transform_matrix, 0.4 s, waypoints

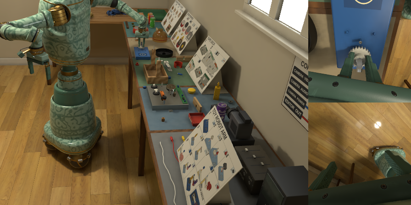R 127 -637 248, 1 1 -100, -94 35 0, 110. L 444 468 65, -2 2 -100, -99 -13 1, 25. Base. Camera 932 -2044 982, -12 86 -50, 98 17 6
right matrix: -0.347 -0.938 0.005 0.127 -0.938 0.347 0.006 -0.637 -0.007 -0.003 -1.000 0.248; gripper: 0.110
left matrix: 0.127 -0.992 -0.018 0.444 -0.992 -0.128 0.020 0.468 -0.023 0.015 -1.000 0.065; gripper: 0.025
base: 0.000 0.000 0.000

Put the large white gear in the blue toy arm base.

right matrix: -0.347 -0.938 0.005 0.127 -0.938 0.347 0.006 -0.638 -0.008 -0.003 -1.000 0.248
left matrix: 0.127 -0.992 -0.017 0.444 -0.992 -0.127 0.016 0.467 -0.018 0.015 -1.000 0.052; gripper: 0.019
